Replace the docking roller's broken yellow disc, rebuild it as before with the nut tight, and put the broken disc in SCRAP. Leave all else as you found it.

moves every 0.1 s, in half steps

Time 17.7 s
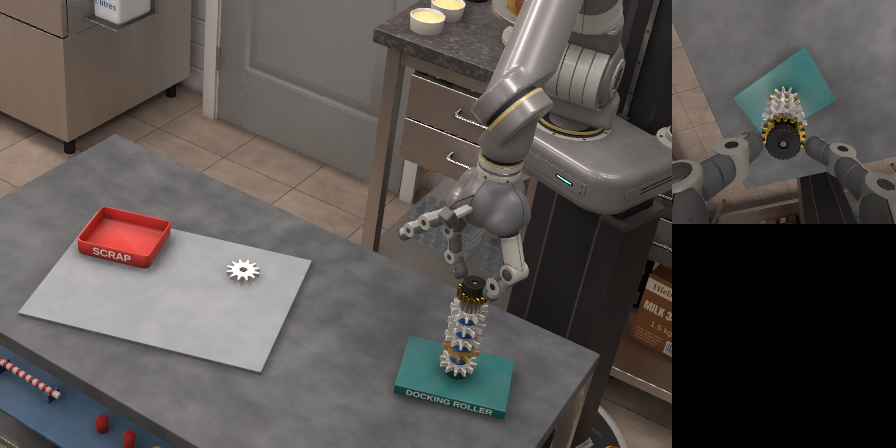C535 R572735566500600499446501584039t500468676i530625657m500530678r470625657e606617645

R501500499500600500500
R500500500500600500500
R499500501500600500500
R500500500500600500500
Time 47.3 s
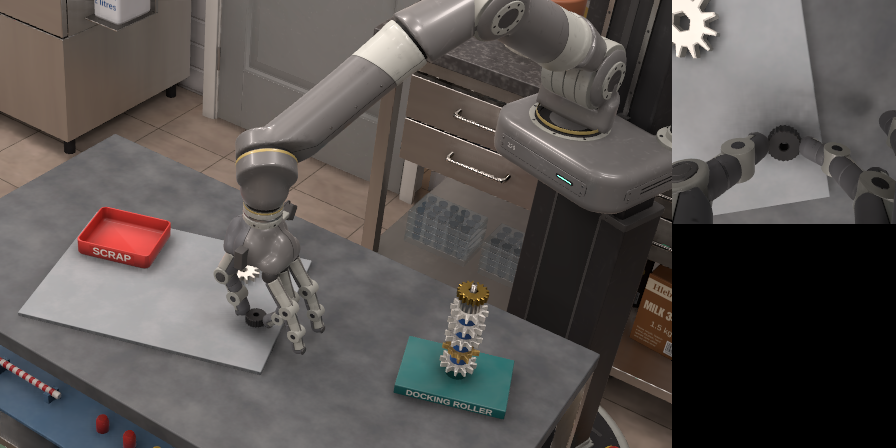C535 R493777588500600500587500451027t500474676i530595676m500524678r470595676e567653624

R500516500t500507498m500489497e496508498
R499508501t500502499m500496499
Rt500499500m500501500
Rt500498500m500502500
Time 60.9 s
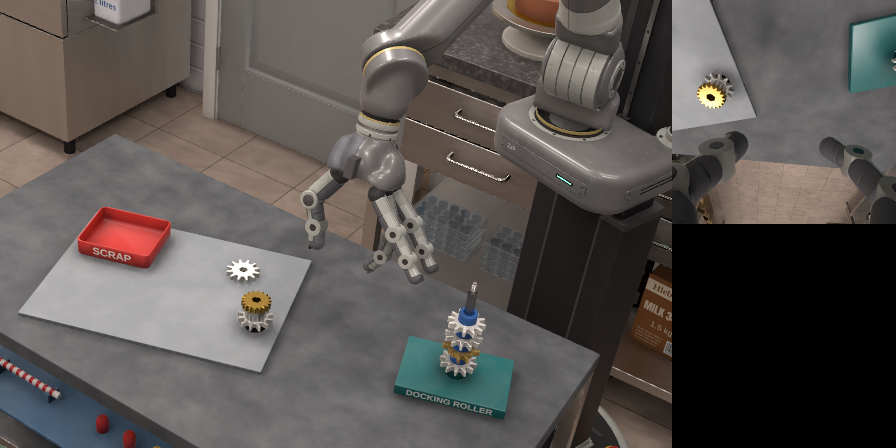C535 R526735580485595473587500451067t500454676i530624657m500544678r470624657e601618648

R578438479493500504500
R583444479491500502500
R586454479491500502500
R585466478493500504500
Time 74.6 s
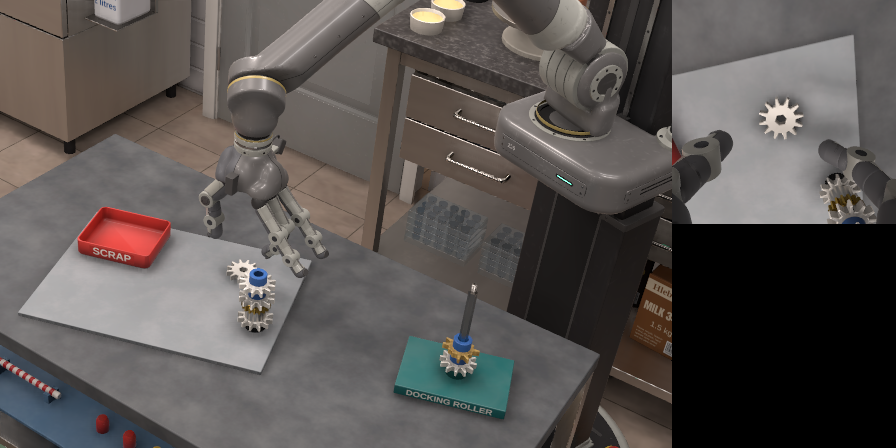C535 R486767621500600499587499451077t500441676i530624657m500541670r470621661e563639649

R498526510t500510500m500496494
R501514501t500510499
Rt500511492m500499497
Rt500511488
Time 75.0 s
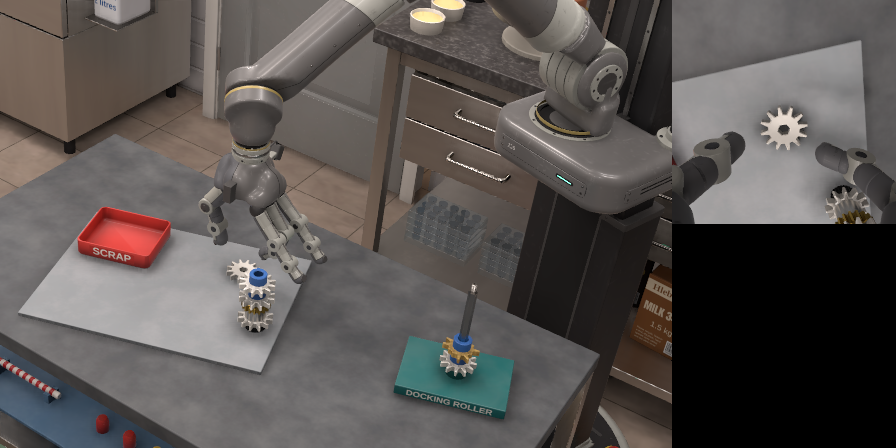C535 R486770622500600500587500451061t500454672i530624657m500538666r470621661e561642647

Rt500504500i500499501m500496498r500503497
Rt500500501i500501500m500500499r500504496
R500506500t500503495
R500516500t500503497i500499501m500498499r500504496
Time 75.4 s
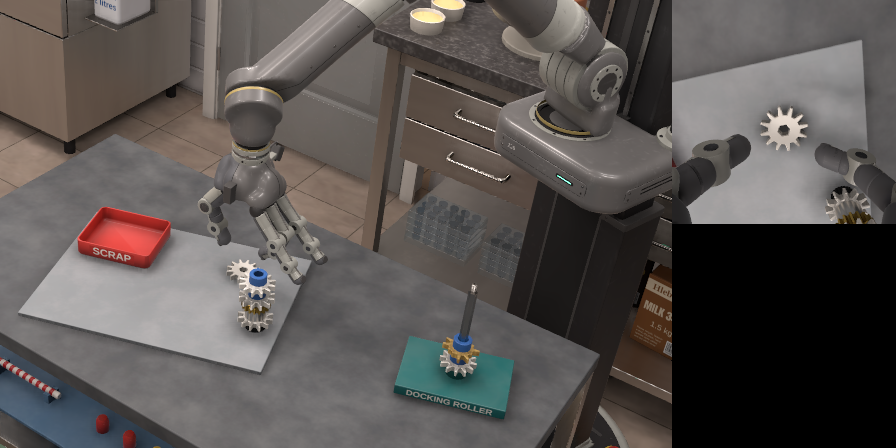C535 R486771622500600500587500451055t500459667i530625657m500538665r470620661e561642647

R500530497t500500497i500499500m500501500r500505496
R500540497t500500499m500499500
R500538500t500501497i500503497m500502501
R499530501t500501497r500504496
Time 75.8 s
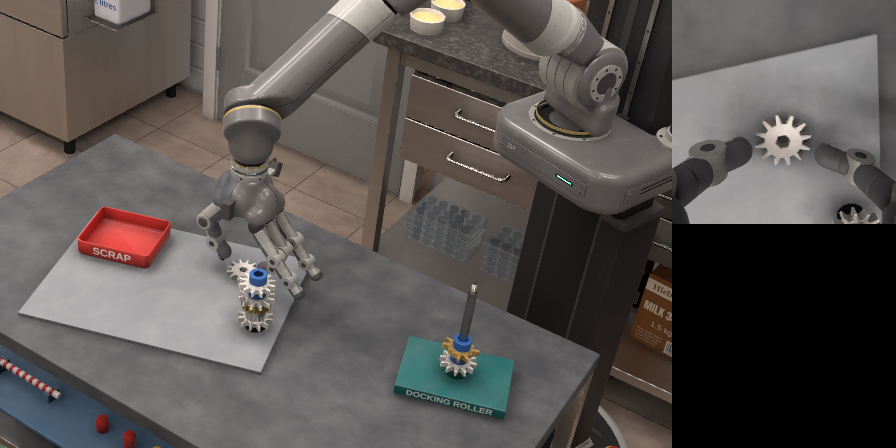C535 R486779621500600500587500451054t500460665i530621660m500538665r470623659e558646646

R500524500t500500498i500505496m500501500
R500518500i500505496
Ri500502498r500504496
R501502501t500502497m500496495r500503497
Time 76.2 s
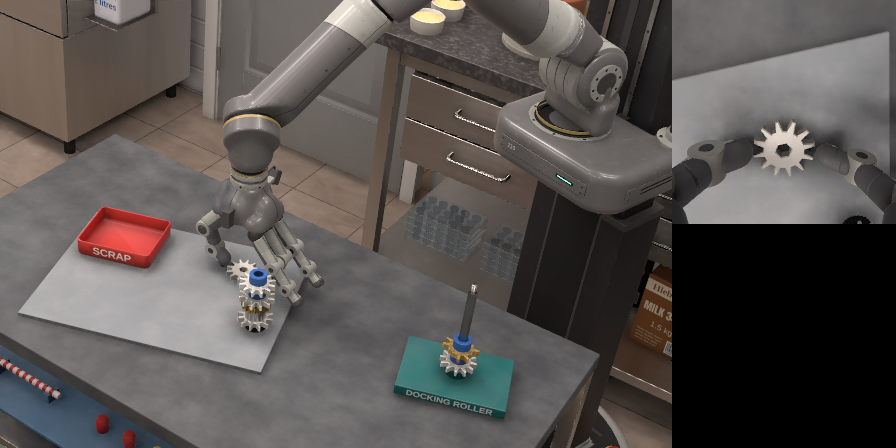C535 R486782621500600500587500451054t500460663i530624658m500538665r470622660e557648646

R500502500t500504495m500495495
R500506500m500495496
R500508500t500503497m500496499
R500506500m500494500
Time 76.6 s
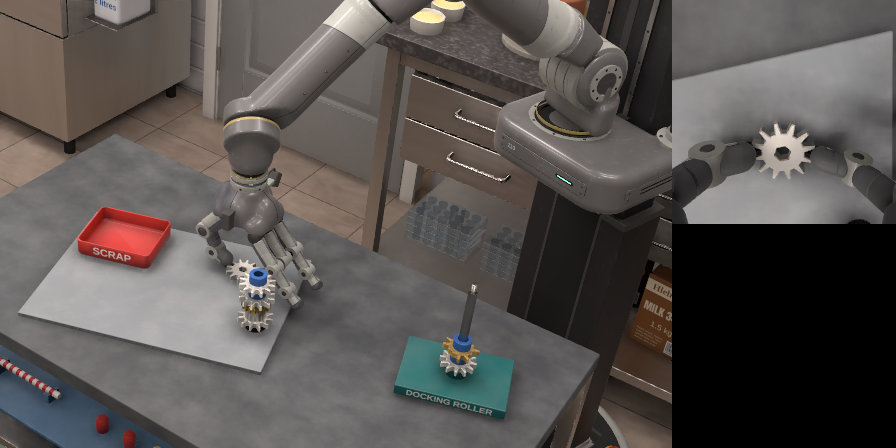C535 R486783621500600500587500451046t500464658i530622659m500533660r470621660e556648646

Rt500498503m500498499
Rt500501503i500501499m500494498r500502498
R500502500t500504502i500497503m500491496r500498502
Rt500506500i500493506m500490496r500494505
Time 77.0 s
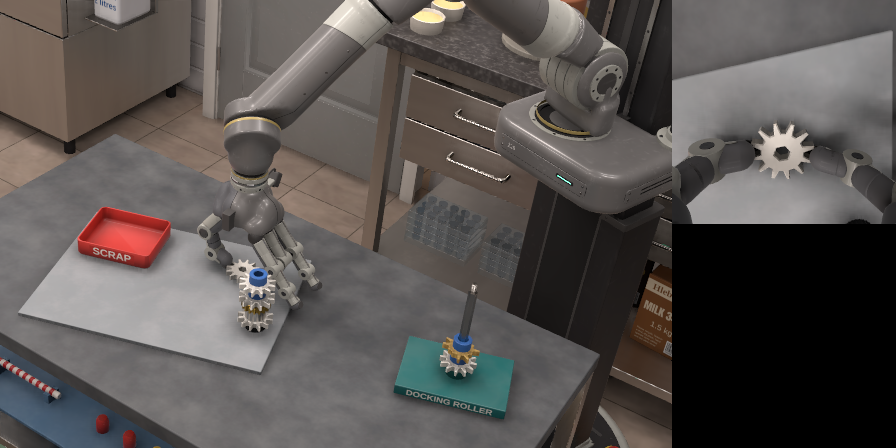C535 R486783621500600500587500451046t500463660i530620661m500532660r470619662e556648646

Rt500506499i500491507m500489496r500492506
Rt500507497i500491506r500492506
R500500500i500494505r500494504
R500490500t500506497i500494504r500494504
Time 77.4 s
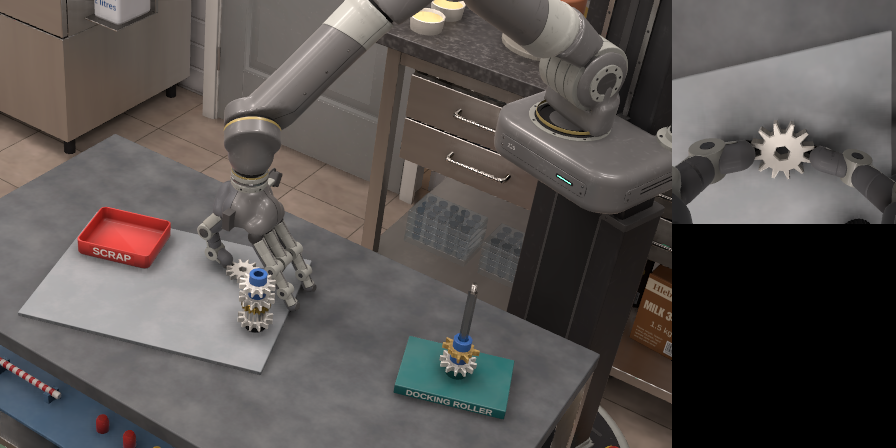C535 R486783621500600500587500451046t500463660i530610669m500532660r470613667e556648646

R499472501i500492505r500494504
R501444501t500507497i500494504r500493504
R500420500e534460507
R502404496i500498501r500495503e538458506
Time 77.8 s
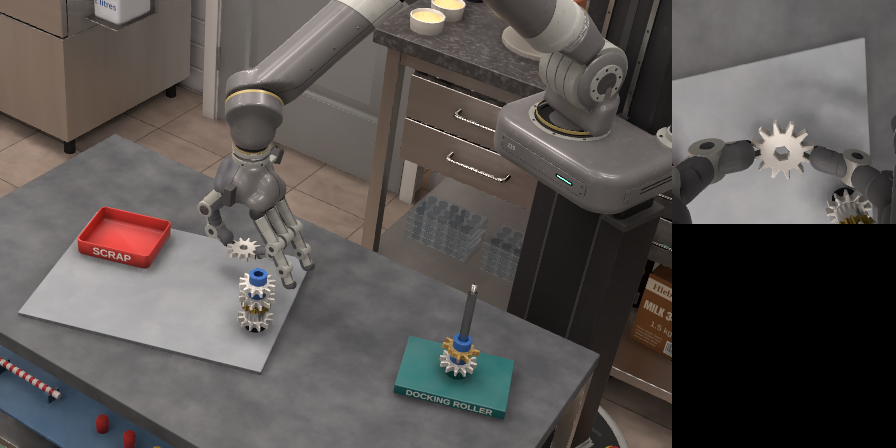C535 R486769622500600500587500451046t500463660i530604673m500532660r470604672e561642647

R503402489i500500499r500494503e536462508
R504420480
R504444475501504499500i500498501m500489497
R503468476501514499500i500494503r500496501
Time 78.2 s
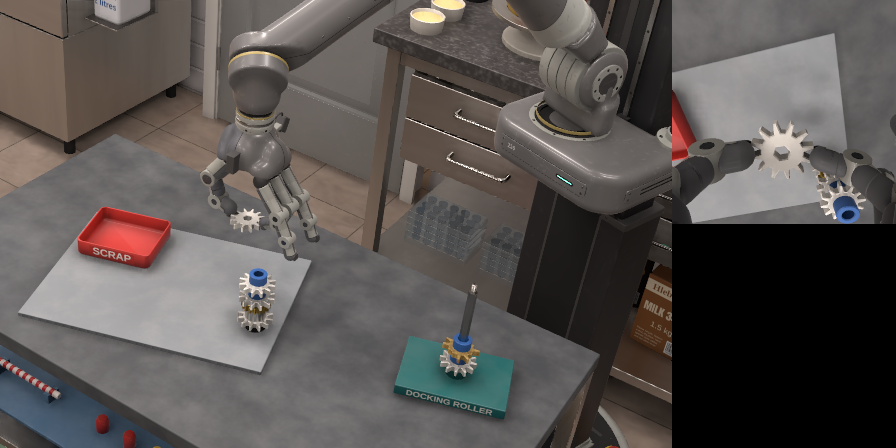C535 R487753617500600500586500449046t500463660i530602673m500532661r470599675e567636648

R504482480500522500500
R505486479500530500500r500496501
R507484475500534500500i500497501r500498501
R506486471500536500500
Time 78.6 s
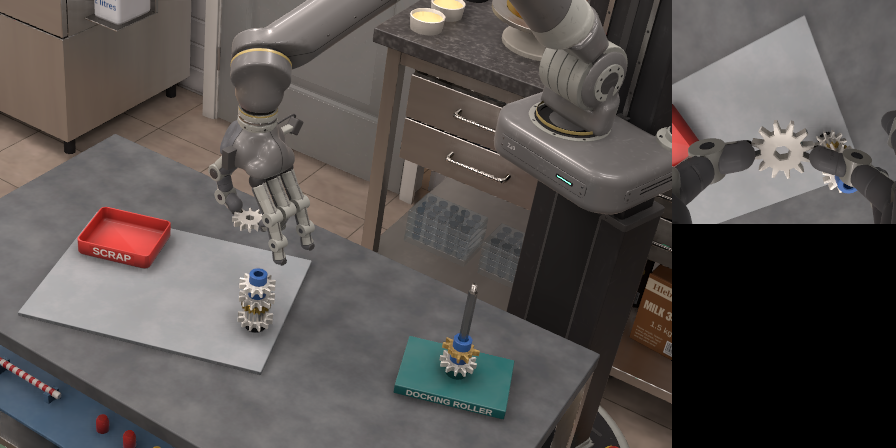C535 R488750612500600500571500430046t500463660i530596676m500532661r470595676e570635645

R506488468499536499500
R506492465500536500500
R508494461500536500500
R509496459500536500500
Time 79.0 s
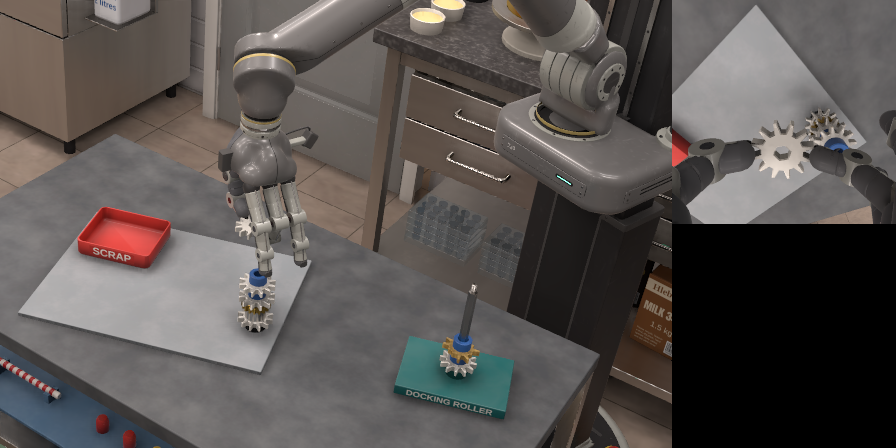C535 R490748604500600500549500413046t500463660i530595676m500532661r470594676e572636640

R508496461500536500500
R509496459500536500500
R508496458500536500500e512512468
R509498459500536500500e512514468
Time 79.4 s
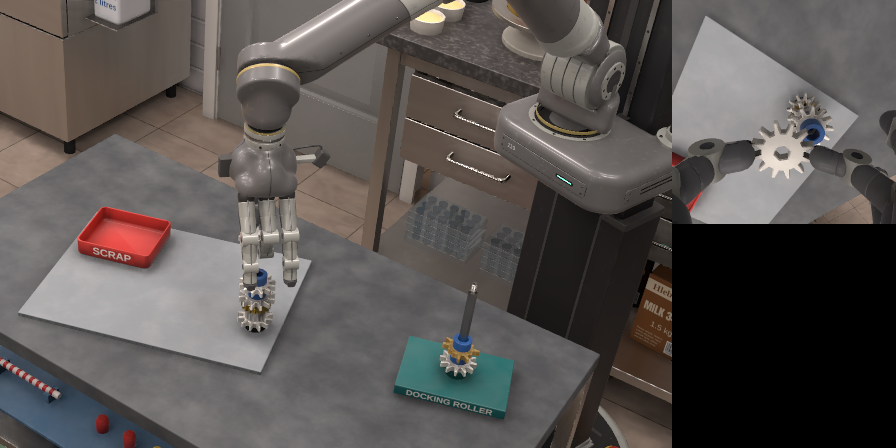C535 R492747595500600500522500403046t500463660i530595676m500532661r470594676e574639634

R508498461500534500500e510512472
R506500471500530500500
R505504479500524500500
R503512489
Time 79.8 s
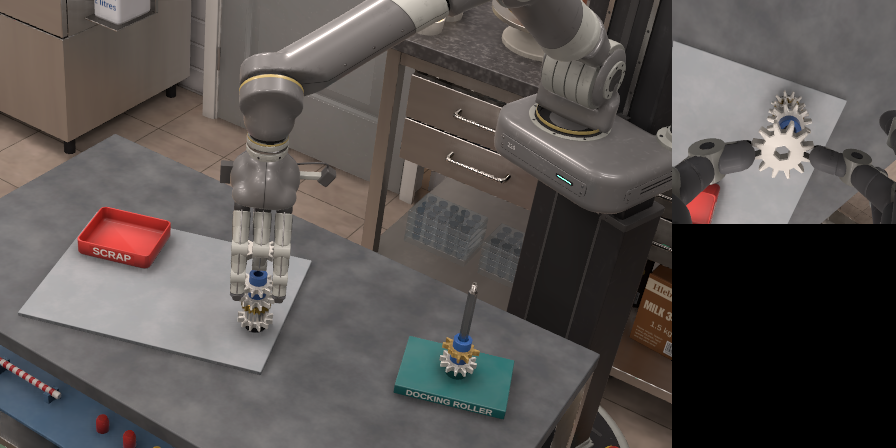C535 R493748589500600500502500400046t500463660i530595676m500532661r470594676e575641629

R503516492
hold
R500504500499500501500
R500500500
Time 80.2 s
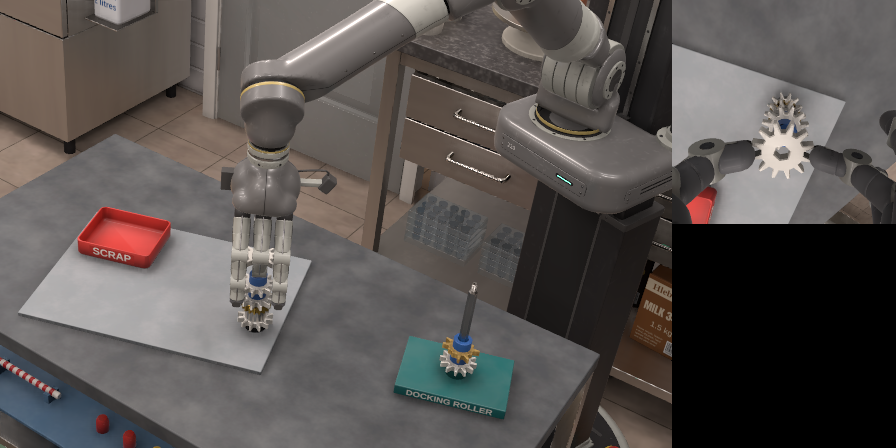C535 R493750588499600500502500400046t500463660i530595676m500532661r470594676e575642628

hold
hold
R500506500
R500514500
R499520499
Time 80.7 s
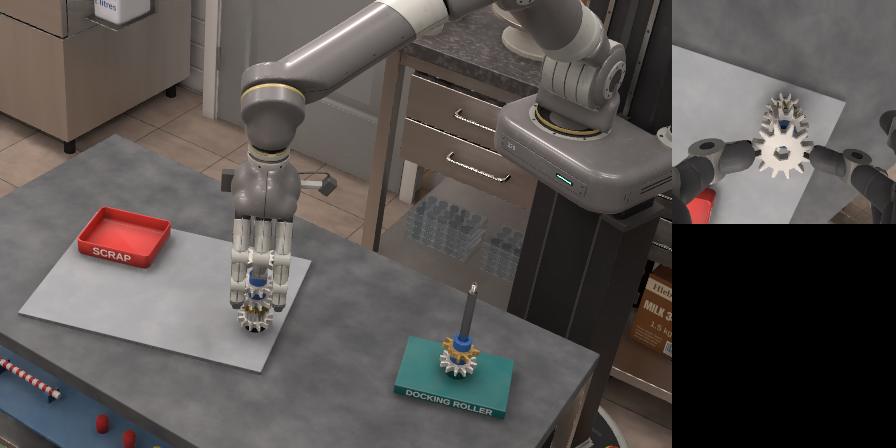C535 R493751588499600500502500400046t500463660i530595676m500532661r470594676e575642628

R499520499
R500518500
R500514500
R500508500
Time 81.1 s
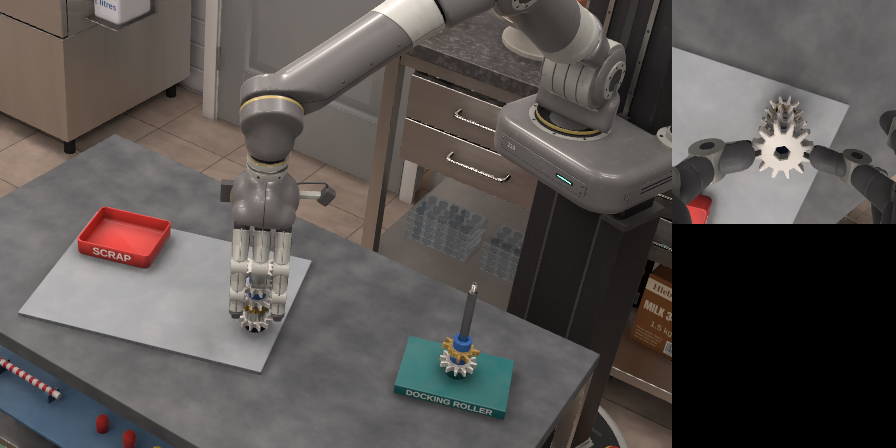C535 R493755588500600500502500400046t500463660i530595676m500532661r470594676e574644627

hold
hold
hold
R500498500501502499500t500504498m500495498
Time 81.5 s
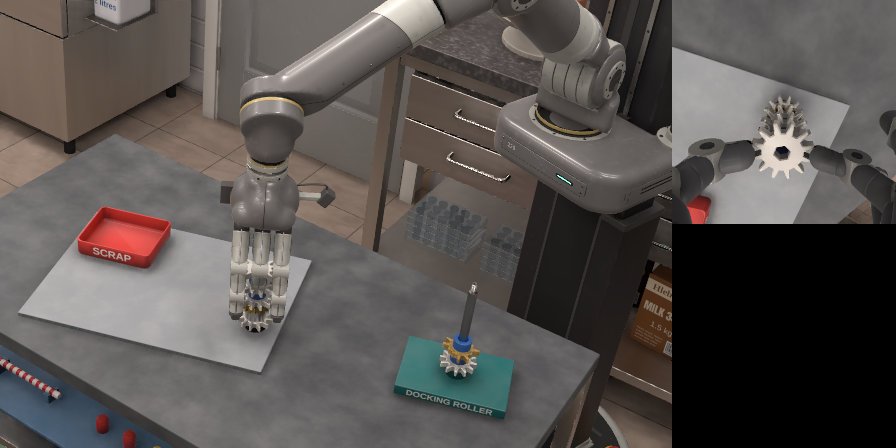C535 R493756588500600500501500400046t500463660i530595676m500532661r470594676e574644627

R500494500t500501500m500499500
R500490500500500500500t500498503m500502500
R500488500t500497504m500503500
R500488500t500495507i500505497m500508507r500506497
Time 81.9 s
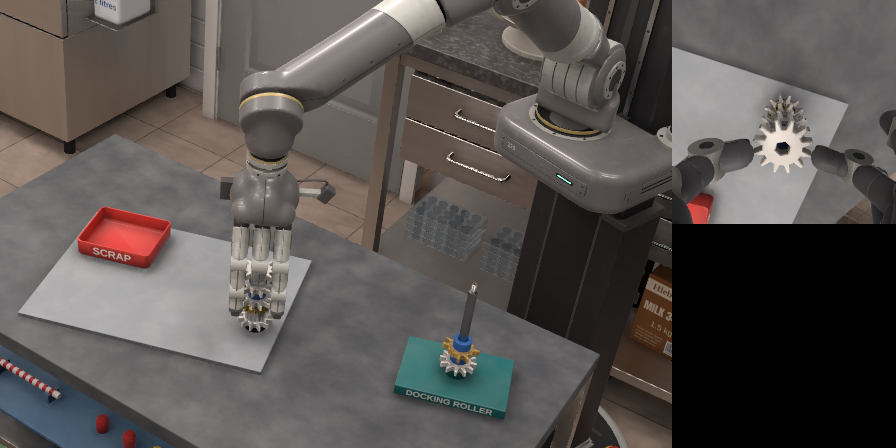C535 R493754588500600500501500400050t500461663i530595676m500534661r470594676e574644627

R500486500t500493511i500516491m500509512r500518491
R500478500t500495507i500520488m500508511r500520489
R500470500i500519488r500517489
R500466500t500498502i500514490r500511491
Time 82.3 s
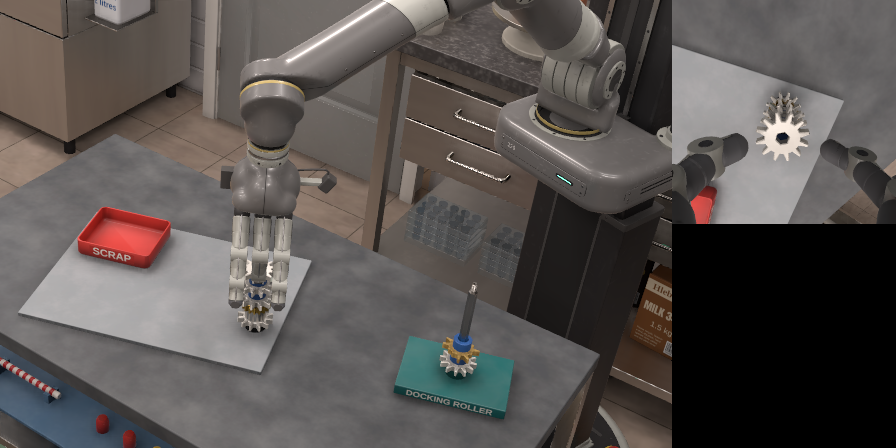C535 R493748588500600500501500400066t500455672i530617663m500544674r470616664e575642628

R500466500t500499500i500509493r500510492
R500478500t500501499i500505496
Rt500502498i500503497
Rt500501499r500501499
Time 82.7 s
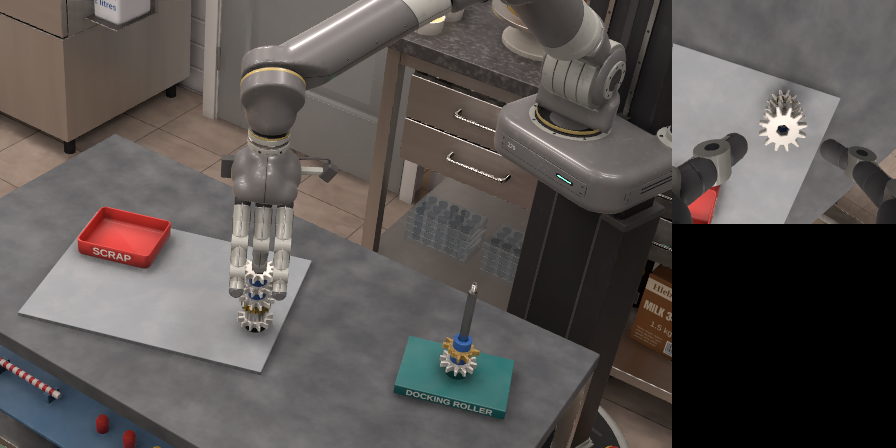C535 R493745588500600500501500400066t500455672i530624658m500544674r470624657e576641629

R500500500
Rt500499500
Rt500493504m500506503r500502498
Rt500477507m500521506
Rt500467507m500530506
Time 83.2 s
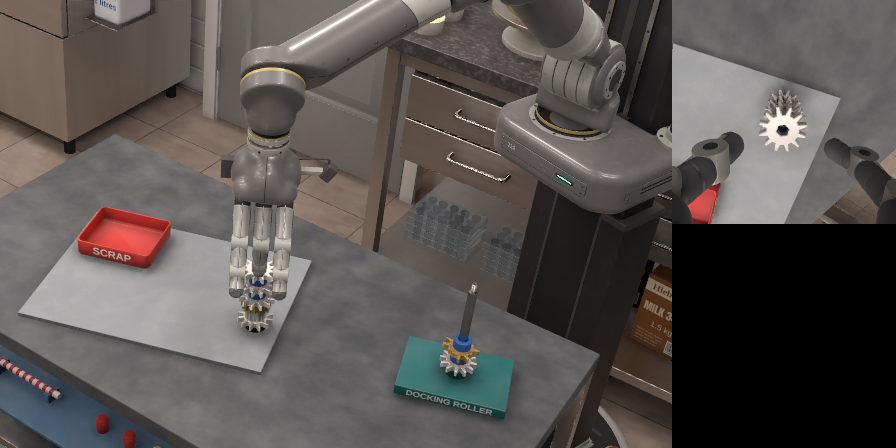C535 R493745588500600500501500400083t500446675i530624657m500553678r470623659e576641629

Rt500462501m500536501
Rt500472498m500526498
Rt500485497
Rt500494498
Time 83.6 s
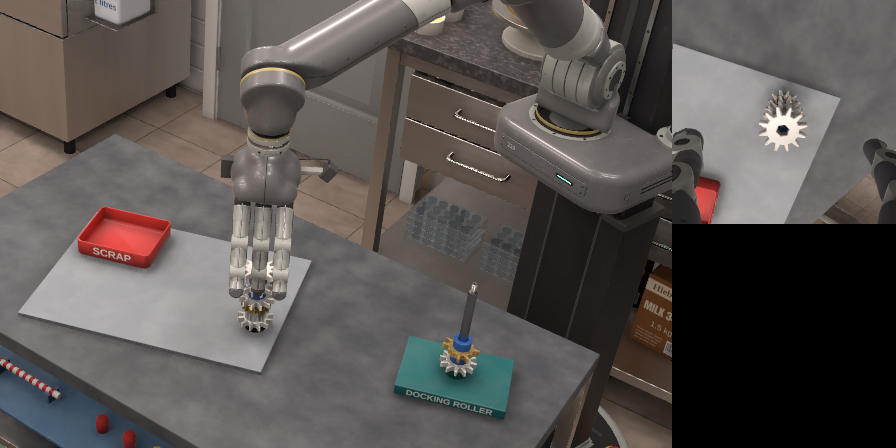C535 R493745588500600500501500400152t500409677i530624657m500589679r470623659e576641629

hold
R501498501t500503499m500496500r500502498
R511494501t500511500m500489500
R524486500t500511499m500489499
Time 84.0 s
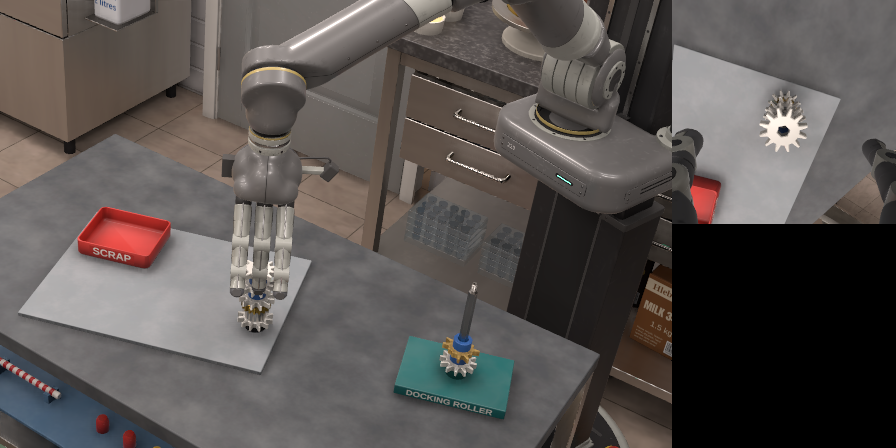C535 R494744588500600500501500400148t500413677i530624657m500584679r470622659e577640630

R545476497t500510499m500490499
R561470496t500508499m500489499
R561472493499494501500t500507500m500488500
R553478493497488503500t500506500m500487500
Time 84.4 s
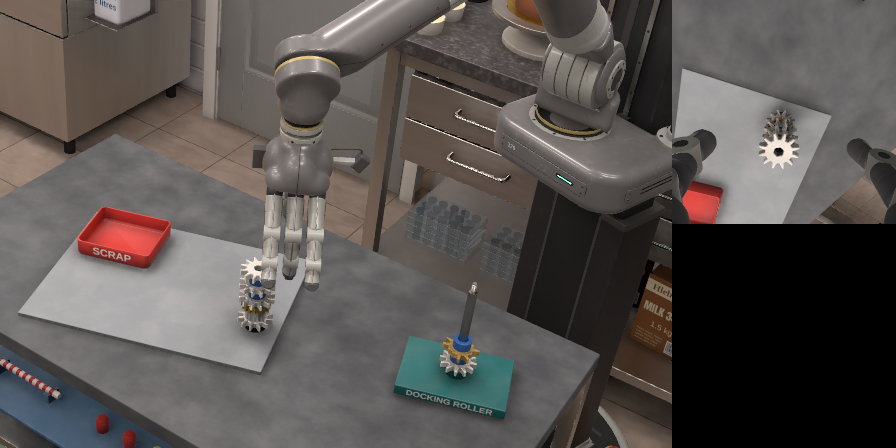C535 R505738587499600499503499400121t500425676i530624657m500569678r470622659e585632633

R556480490495480507500t500507500m500487501
R565480485494474511500t500507499m500487500
R573480483494470514500t500508499m500488500e563458535
R576482480492466515500t500508500m500488500
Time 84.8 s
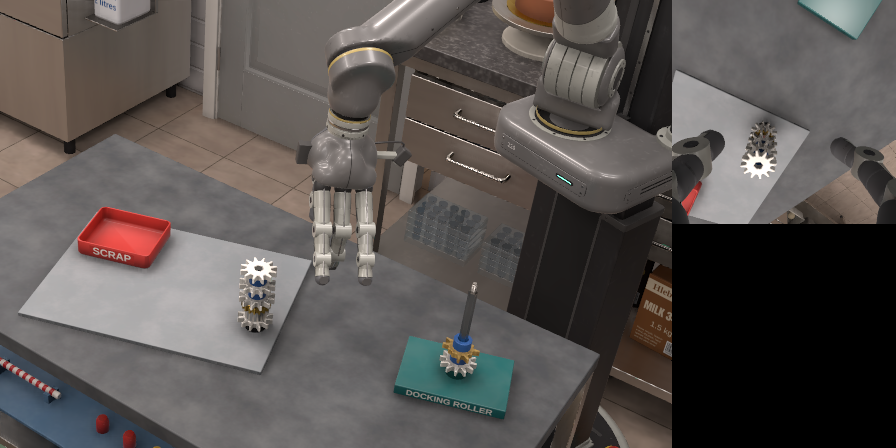C535 R519734584491599494522496402097t500433676i530624657m500553678r470622659e597623640

R575484479491466514500t500509500m500488500
R573484480492468512500t500510500m500488500
R575484479492468512500t500510500m500488500
R576484477494468514500t500510500m500489500
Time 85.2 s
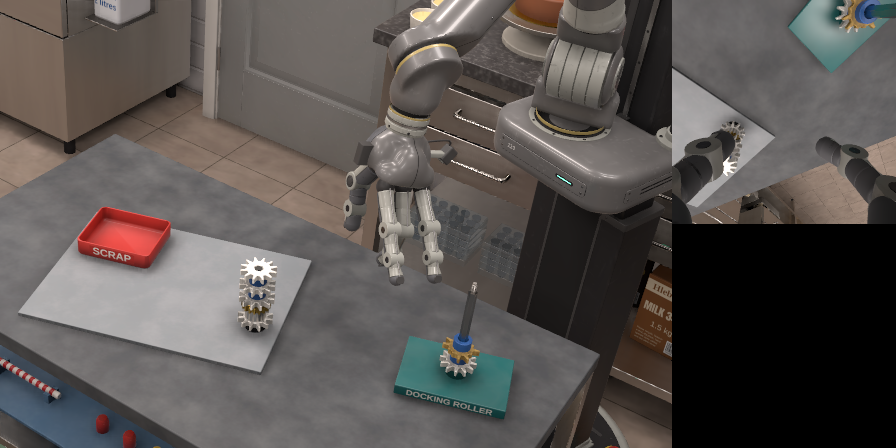C535 R535731579484597484546493412073t500443676i530624657m500539678r470622659e608615650

R576484477492468515500t500510500m500495500
R575486478491468514500t500512500m500496500
R573486480492466512500t500512500
R572486478492466512500t500512500
